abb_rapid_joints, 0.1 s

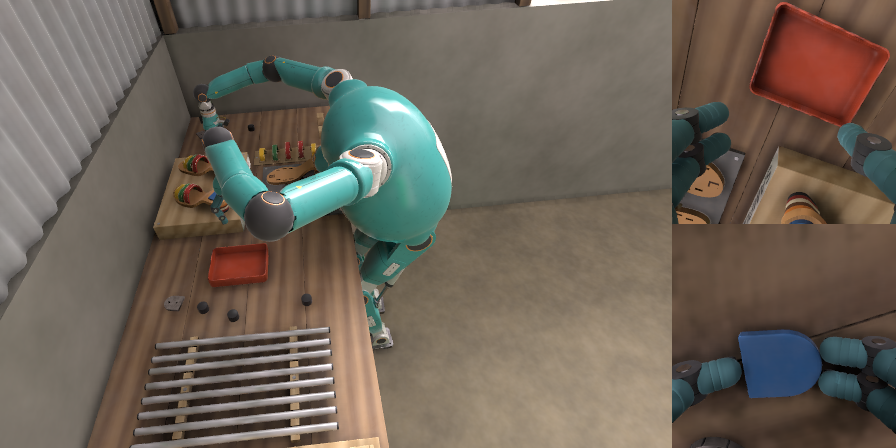R joints 90 72 -79 57 -82 75 112, 591 -481 0, 0 -2 -100, 30 95 -2, 47, tips 0 -35 130, 12 29 130, -12 29 131. L joints 122 79 -79 123 -70 89 89, 406 195 200, -1 1 -100, 95 32 -1, 73, tips 0 46 145, 12 -44 146, -12 -44 147. Torso joints 405. Base. Camera 189 1024 956, -4 -71 -71, -99 10 -4
T_ROB_R: MoveAbsJ [89.9,72.1,-78.8,57.5,-81.9,74.6,112.5], vmax, fine, tool0;
T_ROB_R: g_MoveTo 46.5;
T_ROB_R: Set_thumb [0.0,-34.7,130.2];
T_ROB_R: Set_index [11.5,29.0,130.4];
T_ROB_R: Set_middle [-11.5,28.8,130.5];
T_ROB_L: MoveAbsJ [121.8,79.5,-78.9,123.3,-70.0,89.0,89.3], vmax, fine, tool0;
T_ROB_L: g_MoveTo 73.0;
T_ROB_L: Set_thumb [0.0,45.7,145.4];
T_ROB_L: Set_index [11.5,-44.4,146.4];
T_ROB_L: Set_middle [-11.5,-44.5,146.5];
Set_torso [404.8];
Set_base [0.0,0.0,0.0];

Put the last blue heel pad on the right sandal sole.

T_ROB_R: MoveAbsJ [89.8,71.9,-78.8,57.4,-81.9,74.4,112.6], vmax, fine, tool0;
T_ROB_R: g_MoveTo 37.8;
T_ROB_R: Set_thumb [0.0,-29.7,129.2];
T_ROB_R: Set_index [11.5,24.3,131.1];
T_ROB_R: Set_middle [-11.5,23.8,130.5];
T_ROB_L: MoveAbsJ [121.8,79.4,-78.9,123.3,-70.0,89.0,89.3], vmax, fine, tool0;
T_ROB_L: g_MoveTo 72.6;
T_ROB_L: Set_thumb [0.0,45.9,145.8];
T_ROB_L: Set_index [11.5,-44.3,146.4];
T_ROB_L: Set_middle [-11.5,-44.4,146.6];
